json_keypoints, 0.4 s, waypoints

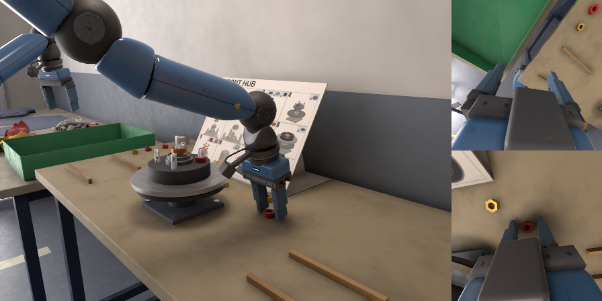R 643 -374 17, 21 1 -98, 0 -100 -1, 43. L 461 396 186, 14 7 -99, 43 -90 0, 94. Base. Camera 118 -850 341, 62 74 -26, 76 -65 -2
{"right": {"points": [617.2, -375.1, 134.6, 642.7, -343.1, 17.5, 642.8, -405.8, 17.2]}, "left": {"points": [444.9, 388.0, 304.1, 485.6, 344.8, 185.3, 437.2, 447.8, 185.8]}, "base": [0.0, 0.0, 0.000]}

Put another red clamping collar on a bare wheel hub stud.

{"right": {"points": [618.0, -375.4, 134.5, 642.7, -363.2, 17.2, 642.6, -385.9, 17.0]}, "left": {"points": [445.0, 387.9, 304.1, 485.7, 344.8, 185.3, 437.2, 447.8, 185.8]}, "base": [-0.6, 0.5, 0.000]}
